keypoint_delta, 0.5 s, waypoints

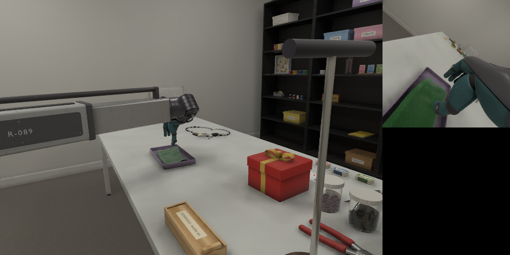R -104 285 1018, -13 95 28, -42 -31 85, 59, tips 15 9 122, 21 83 123, 4 83 123, -13 83 119, -28 84 106. Camera 379, -1 23 97, 100 4 0

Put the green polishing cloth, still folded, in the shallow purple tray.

R498440493522496471523521468t500504500i500500499m500500500r500500500l500500500
